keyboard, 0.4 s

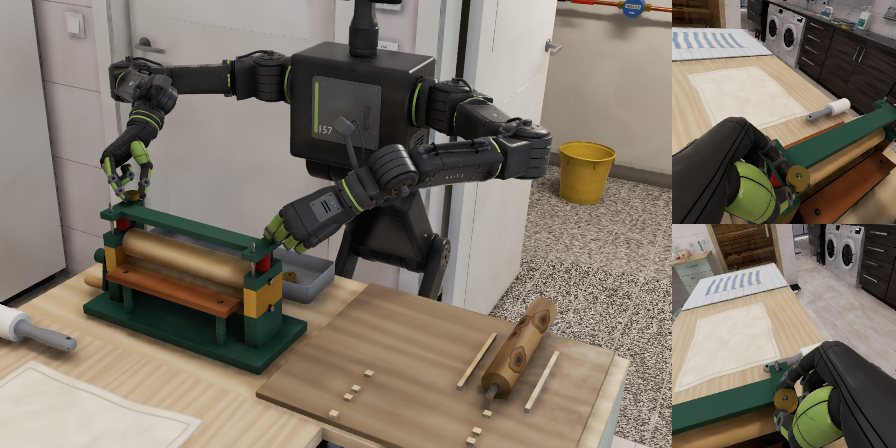R -344 576 1336, 38 71 -60, -85 0 -53, 5, tips 10 36 121, 17 67 126, 7 45 63, -10 43 56, -22 42 51. L -79 578 1186, -51 70 49, 69 0 72, 2, tips 10 -35 123, 16 -59 123, 7 -45 62, -10 -43 56, -22 -42 51. Base. Camera 1648, 1 42 91, 100 -3 0

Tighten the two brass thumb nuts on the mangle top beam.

R> x5 L> x2 thumb 2 1 0
